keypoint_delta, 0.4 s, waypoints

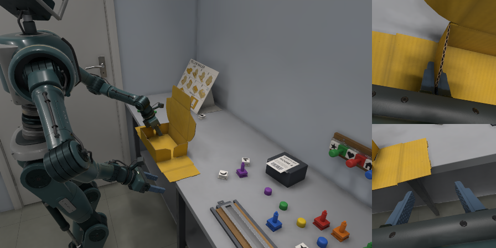R -111 682 835, 76 55 35, 42 -1 -91, 75. L -142 678 1255, 37 91 17, 42 0 -91, 2. Base. Camera 1456, 0 44 90, 100 0 0

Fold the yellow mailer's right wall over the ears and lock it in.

R547538506503497501503497501 L500513502496502504500502495 B500500500
